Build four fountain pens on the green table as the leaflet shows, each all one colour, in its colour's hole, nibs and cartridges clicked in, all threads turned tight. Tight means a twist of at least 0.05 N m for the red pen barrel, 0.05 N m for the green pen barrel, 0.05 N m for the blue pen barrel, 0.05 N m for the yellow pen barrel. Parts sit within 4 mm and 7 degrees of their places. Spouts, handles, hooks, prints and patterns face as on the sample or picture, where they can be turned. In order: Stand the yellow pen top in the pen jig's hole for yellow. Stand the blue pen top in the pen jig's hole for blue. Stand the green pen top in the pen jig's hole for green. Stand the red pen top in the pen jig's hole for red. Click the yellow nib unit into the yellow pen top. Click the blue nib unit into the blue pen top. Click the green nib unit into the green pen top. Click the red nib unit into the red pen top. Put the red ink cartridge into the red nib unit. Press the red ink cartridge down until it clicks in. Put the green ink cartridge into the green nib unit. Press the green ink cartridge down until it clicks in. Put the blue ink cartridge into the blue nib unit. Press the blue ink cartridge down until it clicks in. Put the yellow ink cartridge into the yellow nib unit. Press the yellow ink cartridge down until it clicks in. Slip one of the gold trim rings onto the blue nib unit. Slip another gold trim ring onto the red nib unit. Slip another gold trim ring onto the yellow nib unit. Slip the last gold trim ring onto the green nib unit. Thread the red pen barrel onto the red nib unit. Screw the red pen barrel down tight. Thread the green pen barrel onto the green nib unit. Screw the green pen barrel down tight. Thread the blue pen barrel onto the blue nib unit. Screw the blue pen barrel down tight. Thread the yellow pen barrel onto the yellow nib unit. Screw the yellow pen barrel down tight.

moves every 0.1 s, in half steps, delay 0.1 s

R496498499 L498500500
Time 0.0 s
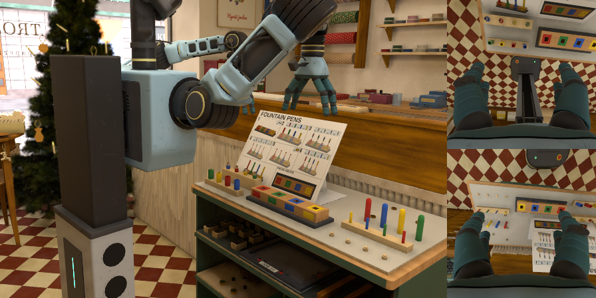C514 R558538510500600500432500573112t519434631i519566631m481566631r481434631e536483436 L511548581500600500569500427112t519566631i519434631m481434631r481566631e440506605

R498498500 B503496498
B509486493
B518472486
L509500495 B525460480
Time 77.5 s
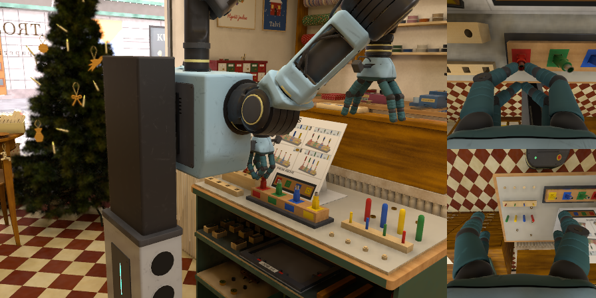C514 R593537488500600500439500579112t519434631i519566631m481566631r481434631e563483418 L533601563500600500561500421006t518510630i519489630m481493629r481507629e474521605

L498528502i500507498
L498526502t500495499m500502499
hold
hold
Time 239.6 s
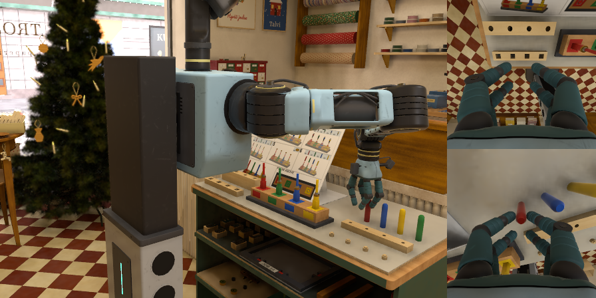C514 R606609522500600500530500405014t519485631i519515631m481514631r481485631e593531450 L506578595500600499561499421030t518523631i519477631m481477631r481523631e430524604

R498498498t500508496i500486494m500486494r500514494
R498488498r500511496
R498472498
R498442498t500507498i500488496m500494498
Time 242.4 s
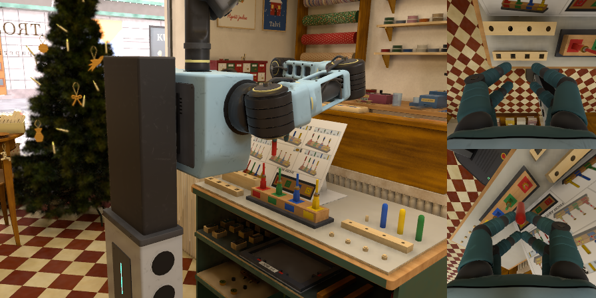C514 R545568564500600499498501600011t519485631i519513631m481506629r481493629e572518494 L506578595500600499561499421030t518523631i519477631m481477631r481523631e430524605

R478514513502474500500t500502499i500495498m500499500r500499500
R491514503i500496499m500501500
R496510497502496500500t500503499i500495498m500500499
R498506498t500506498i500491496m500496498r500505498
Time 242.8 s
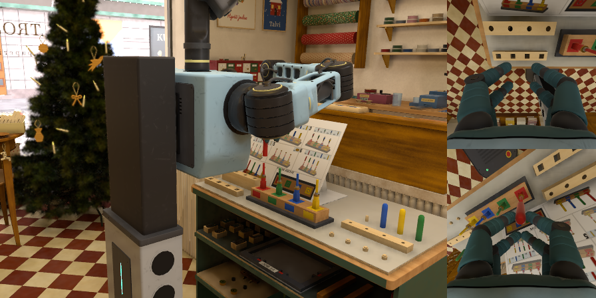C514 R541570567500600500482500598012t519485631i519513631m481507629r481492629e570519496 L506578595500600499561499421030t518523631i519477631m481477631r481523631e430524605

Rt500508497i500488495m500493497r500507497
R500500498500500500500i500488495m500492497r500508497
Rt500508497i500488495r500507497
hold
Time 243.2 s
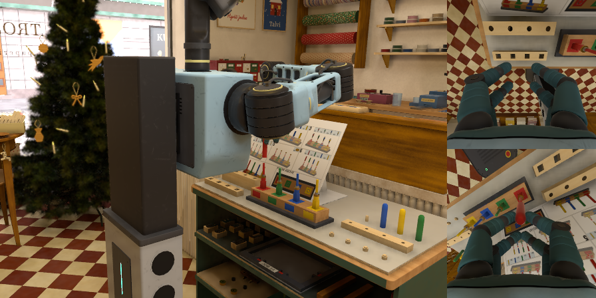C514 R541571567500600500481500598011t519485630i519512630m481505629r481493629e570520496 L506578595500600499561499421030t518523631i519477631m481477631r481523631e430524604

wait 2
R499500496t500507498m500494497r500506497
R499506496
R497518495i500489496
R496530497t500506498m500495498r500505498
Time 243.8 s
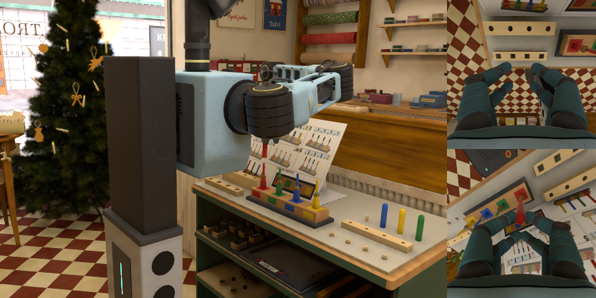C514 R541572567500600500481500598011t519485631i519512630m481505629r481493629e570520496 L506578595500600499561499421030t518523631i519477631m481477631r481523631e430524605

R496542497t500505498i500491496m500496498r500504498
R499550496i500492497m500497499r500503499
R499560496t500504499i500493497m500498499r500502499
R501556496t500505499i500492497r500503499
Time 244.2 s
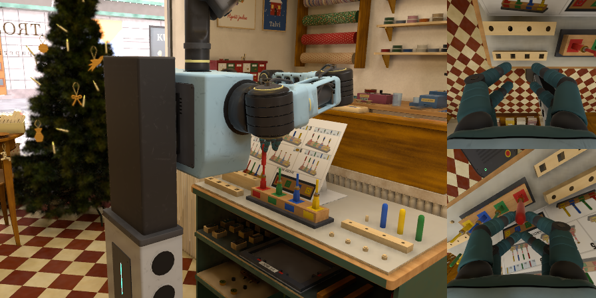C514 R541580567500600500481500598011t519485631i519512631m481506629r481493629e571524496 L506578595500600499561499421030t518523631i519477631m481477631r481523631e430524605

R499546496m500497499
R499528492500526500500
R500514486500572500500t500504499i500494498m500499500r500502500
R499504480500616500500t500503499i500495499m500501500r500501500e510490489
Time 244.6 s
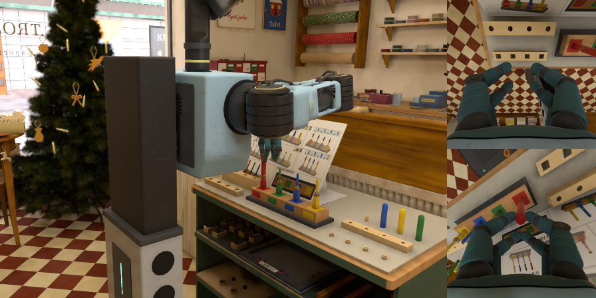C514 R541586567500600500495500600011t519485631i519512631m481506629r481493629e571527496 L506578595500600499561499421030t518523631i519477631m481477631r481523631e430524605

R498502475500640500500t500502499i500497499r500499500e510484489
R493500477500650500500t500501499m500502500r500498500
R487500478500650500500i500497499
R483498481500652500500t500503499i500496499m500500501r500499500
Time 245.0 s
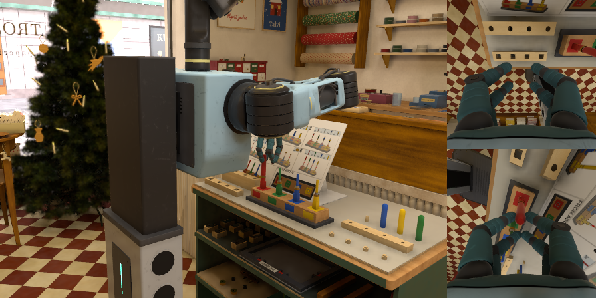C514 R540587563500600500570500571012t519484631i519513631m481508629r481491630e573524494 L506578595500600499561499421030t518523631i519477631m481477631r481523631e430524605

R480500485500652500500t500506498i500492497m500495498r500505498
R479500489500652500500t500509497i500488495m500491496r500509496
R479500495500650500500i500487495
R478498501500650500500i500488495
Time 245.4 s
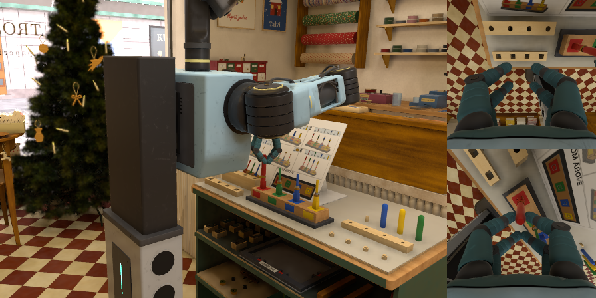C514 R536587562500600500600500491011t519485630i519512631m481506629r481493629e573522495 L506578595500600499561499421030t518523631i519477631m481477631r481523631e430524605

R477498505500650500500t500507498r500506498
R480498509500652500500i500489496m500494498
R484498512500652500500t500506498m500495498r500505498
R488500514500652500500i500491496m500496498r500504498e477486517
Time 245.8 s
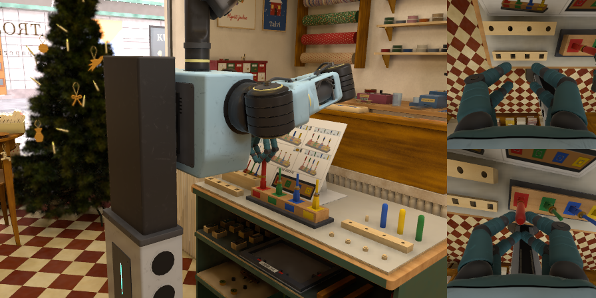C514 R533587563500600500566500425011t519485631i519512631m481506629r481493629e570521496 L506578595500600499561499421030t518523631i519477631m481477631r481523631e430524605

R491500517500650500500t500504499i500493497m500498499r500502499e475484517
R497498520500650500500t500503499i500495498m500499500r500501500
R501498520500650500500t500502499i500496498m500501500r500499500
R505498519500650500500
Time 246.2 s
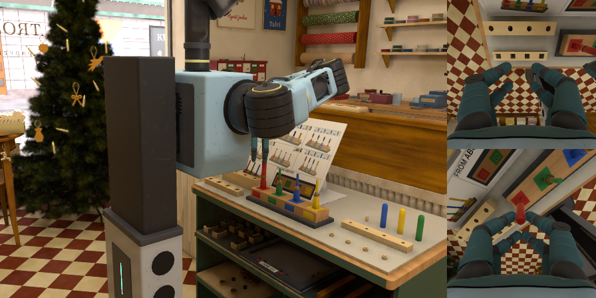C514 R532587567500600500473500404012t519485631i519513631m481507629r481492629e566518499 L506578595500600499561499421030t518523631i519477631m481477631r481523631e430524605

R512500516500650500500t500502500i500496499m500501500r500499500
R514500512500650500500t500505499i500492498m500497499r500503499
R519500509500650498500t500508498i500488496m500492497r500508497
R519498505500650498500t500508497i500488495
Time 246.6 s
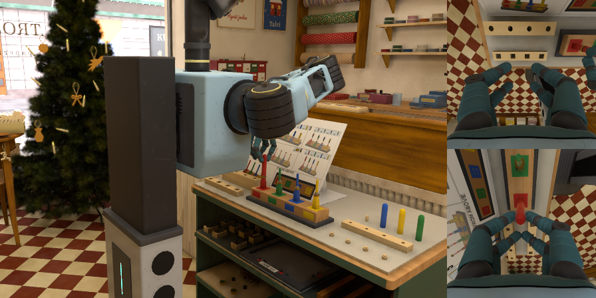C514 R534587570500600500409499458011t518485631i519512631m481506629r481493629e564516501 L506578595500600499561499421030t518523631i519477631m481477631r481523631e430524605

R522498501500652498500t500506498i500491496m500496498r500504498
R521498497500652500500t500504498i500493497m500498499r500502499
R522498491500650500500t500503499i500495498m500499500r500500501
R518498491502624500500t500502499i500496498m500501500r500499500
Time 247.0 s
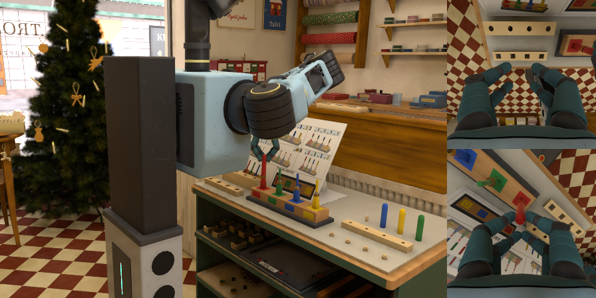C514 R538587570500600500410500544011t518485631i519512631m481506629r481493629e563513500 L506578595500600499561499421030t518523631i519477631m481477631r481523631e430524605

R511498492500578500500t500502500i500496499r500499501
Ri500497499m500501500r500499500
R501500496t500503499i500495499r500501500
Rt500503499i500496499r500501500
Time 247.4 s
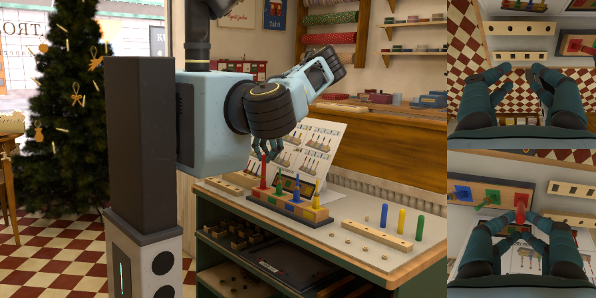C514 R539587569500600500430500571012t518485631i519513631m481507629r481491630e563511499 L506578595500600499561499421030t518523631i519477631m481477631r481523631e430524605

Rt500502499r500499500
Ri500497499m500501501
hold
R501498496
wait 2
R501500494500506500500t500501500i500498499
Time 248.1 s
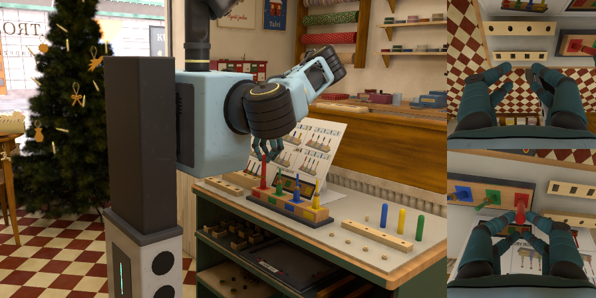C514 R539587569500600500430500571012t518484631i519513631m481509630r481491630e563511499 L506578595500600499561499421030t518523631i519477631m481477631r481523631e430524605

R501500494500508500500t500501500i500499500
R501500496500504500500t500498500i500502500m500502500r500498500
R500498498502488500500t500496500i500505500m500505500r500495500
R496498501502446500500t500494500i500507500m500510501r500492501
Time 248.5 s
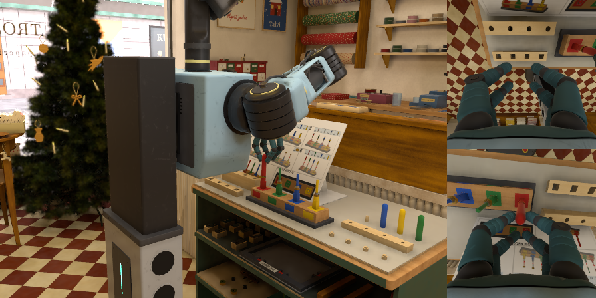C514 R540587569500600500431500572016t518483631i519515631m481510630r481489630e563511499 L506578595500600499561499421030t518523631i519477631m481477631r481523631e430524605

R489498504502402500500t500496500r500492501
R481498505500368500500t500499500i500503500m500507500r500494501
R477498505500356500500m500504500
R476498498500352500500r500498500
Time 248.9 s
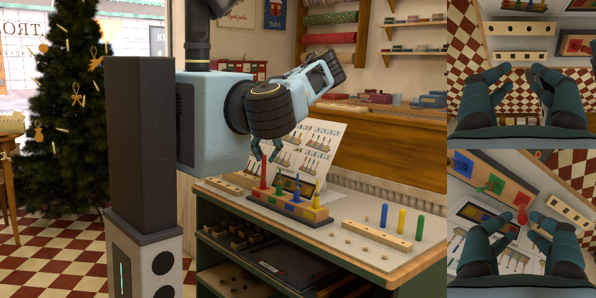C514 R537587570500600500401500516025t518479631i519520631m481519631r481482631e563514500 L506578595500600499561499421030t518523631i519477631m481477631r481523631e430524605

R477500494502352500500
R477500489502350500500r500499500
R480500483502350500500
R483498479500350500500
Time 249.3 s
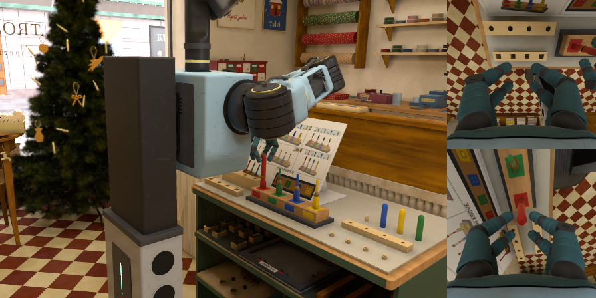C514 R533587569500600500424500435024t518480631i519520631m481520631r481481631e564517500 L506578595500600499561499421030t518523631i519477631m481477631r481523631e430524605

R487500476500352500500
R492498474500352500500e513506492
R496500473500352500500
R502498474502350500500
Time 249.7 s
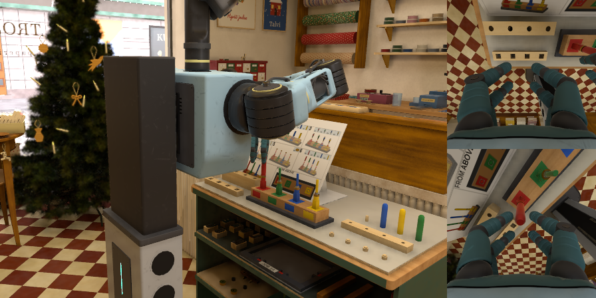C514 R532587566500600500500500400024t518480631i519520631m481520631r481481631e567519499 L506578595500600499561499421030t518523631i519477631m481477631r481523631e430524605

R508500475502350500500
R513498478500352500500
R517498480500352500500
R518498485500352500500
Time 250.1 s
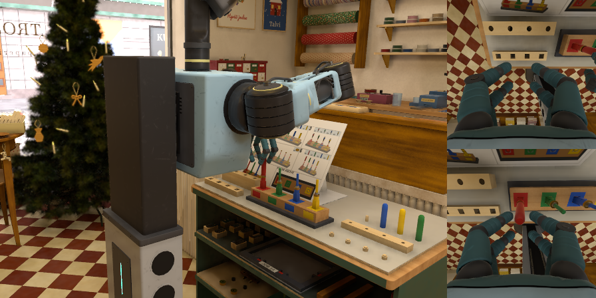C514 R534587562500600500576500436024t518480631i519520631m481520631r481481631e571521496 L506578595500600499561499421030t518523631i519477631m481477631r481523631e430524605

R520500487500350500500
R521500493500350500500
R522500499500350500500
R522498503500352500500
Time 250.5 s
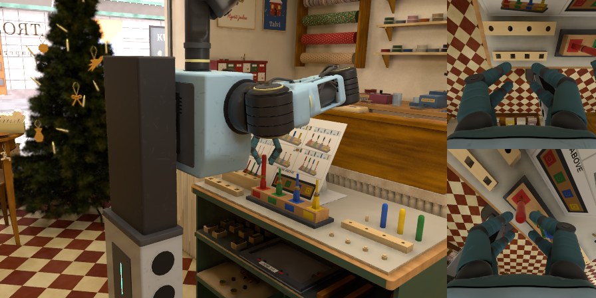C514 R537587561500600500599500517024t518480631i519520631m481520631r481481631e573523494 L506578595500600499561499421030t518523631i519477631m481477631r481523631e430524605

R521498507500352500500
R518498513500352500500
R514500516500350500500
R509500520500350500500
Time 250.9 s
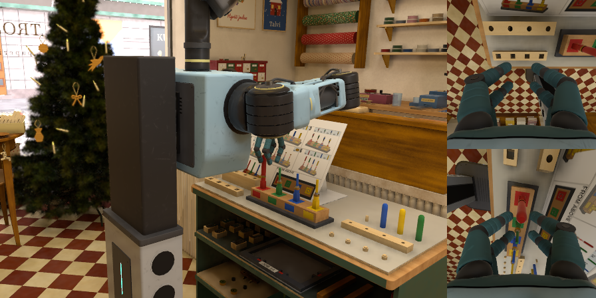C514 R541587563500600500551500586024t518480631i519520631m481520631r481481631e573525494 L506578595500600499561499421030t518523631i519477631m481477631r481523631e430524604

R505500519502358500500
R502500512502398500500
hold
hold
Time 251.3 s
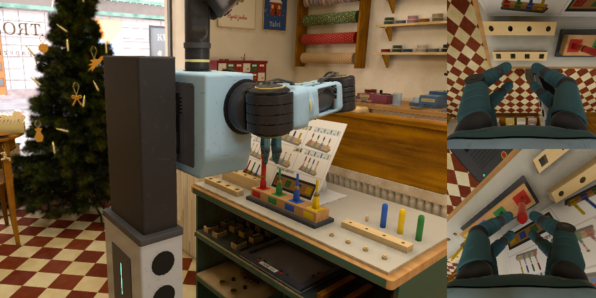C514 R541587566500600500489500599024t518480631i519520631m481520631r481481631e572527496 L506578595500600499561499421030t518523631i519477631m481477631r481523631e430524605

R498498498500496500500
hold
hold
hold
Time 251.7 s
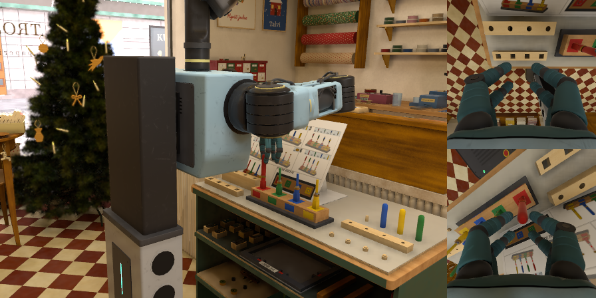C514 R541587566500600500487500599024t518480631i519520631m481520631r481481631e572527496 L506578595500600499561499421030t518523631i519477631m481477631r481523631e430524605

R500498498500496500500t500505500i500494500m500495500r500504500
R500498498500492500500
Rt500505500m500495500r500504500
Rt500501500i500498500m500499500r500501500
R501500496500508500500t500504498i500494497m500494498r500506498
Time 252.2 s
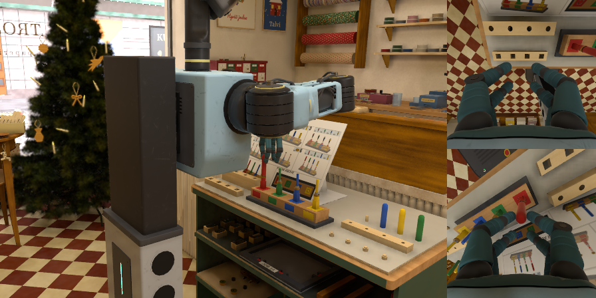C514 R541587567500600500484500599015t518484631i519515631m481516631r481484631e572527496 L506578595500600499561499421030t518523631i519477631m481477631r481523631e430524605

R499500492500524500500t500507497i500489495m500490496r500510496
R500500486500564500500t500508497i500488495m500489496r500510496e505490495
R497498479500604500500
R493498477500632500500r500504499
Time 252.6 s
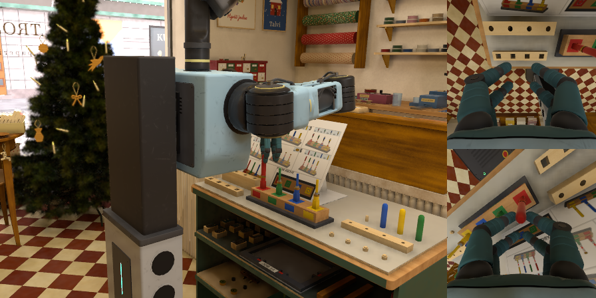C514 R541587566500600500504500600011t518486630i519513630m481507628r481492628e572526495 L506578595500600499561499421030t518523631i519477631m481477631r481523631e430524605

R489498476500644500500t500507498i500488496m500496499r500504499
R485498478500648500500
R483498481500648500500m500496498
R480498487500648500500t500507497
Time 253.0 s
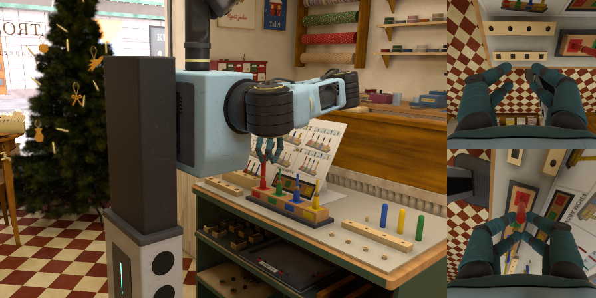C514 R540587563500600500569500573010t518486630i519513630m481506628r481493628e574524494 L506578595500600499561499421030t518523631i519477631m481477631r481523631e430524604

R477500491500650500500
R476500496500650500500
R476500500500650500500
R479498505500648500500e482486515
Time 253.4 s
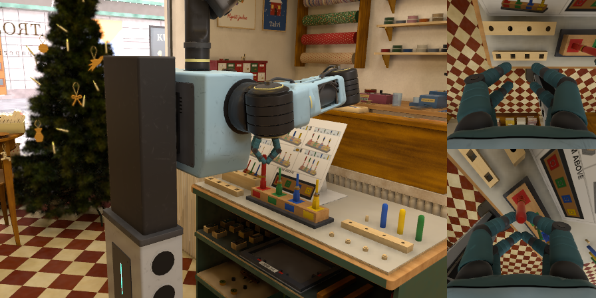C514 R536587561500600500599500484010t518486630i519513631m481506628r481493628e572522495 L506578595500600499561499421030t518523631i519477631m481477631r481523631e430524605

R480498509500648500500e477482519
R484498514500648500500
R487498516500650500500
R491500519500650500500
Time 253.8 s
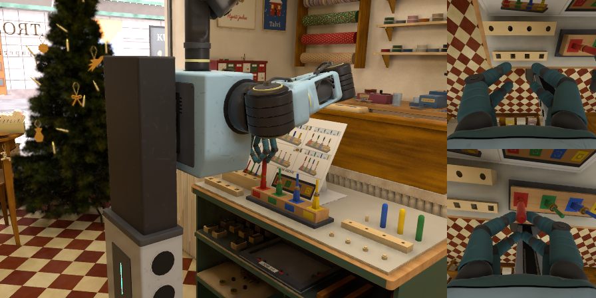C514 R533587563500600500552500415010t518487630i519513631m481506628r481493628e569520497 L506578595500600499561499421030t518523631i519477631m481477631r481523631e430524605

R497500520500648500500
R503500521500648500500
R505498519500648500500
R511498518500648498500
